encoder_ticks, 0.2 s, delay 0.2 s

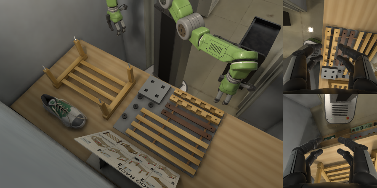R joints -17 -60 44 123 128 138 54, 221 -155 145, 0 0 -100, 0 100 0, 42, tips 18 -29 147, 18 29 147, -18 29 147, -18 -28 147. L joints 78 -28 84 55 121 145 -113, 158 567 207, -1 -1 -100, 92 39 -1, 40, tips 18 28 147, 18 -28 147, -18 -28 146, -18 28 146. Torso joints 827. Base. Camera 696 690 1024, -29 -40 -87, -76 65 -4
1860,1367,2553,3452,3501,3615,2665,42,18,-29,147,18,29,147,-18,29,147,-18,-28,147,2934,1732,3007,2670,3430,3703,758,40,18,28,147,18,-28,147,-18,-28,146,-18,28,146,827,0,0,2048

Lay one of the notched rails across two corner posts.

1861,1367,2552,3452,3502,3614,2665,42,18,-29,147,18,30,147,-18,29,147,-18,-28,147,2951,1739,2839,2746,3554,3528,807,40,18,29,147,18,-28,147,-18,-28,146,-18,28,146,827,0,0,2048
